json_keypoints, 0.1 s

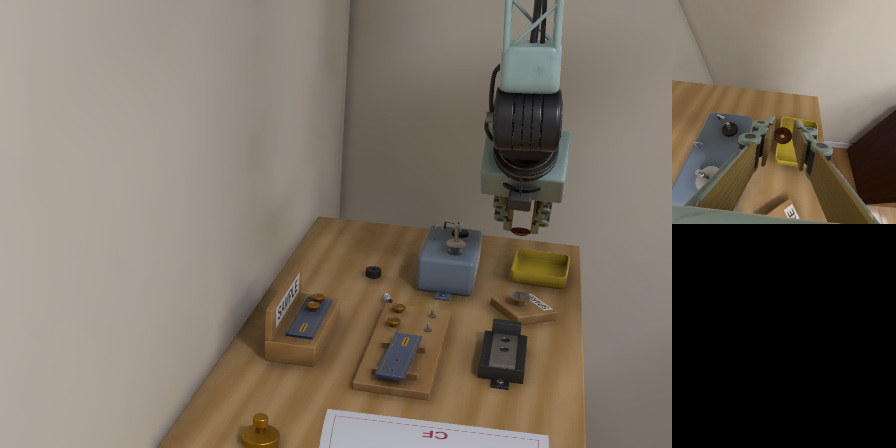R 414 -491 959, -2 -75 -66, -100 4 -1, 30. Camera 417 1122 1507, 17 -92 -34, -98 -20 5
{"arm": {"points": [417.1, -400.7, 1038.1, 439.4, -491.6, 958.9, 389.2, -489.7, 958.6]}}

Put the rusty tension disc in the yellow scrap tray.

{"arm": {"points": [396.2, -421.4, 1007.3, 408.2, -514.3, 928.8, 362.0, -508.5, 928.7]}}
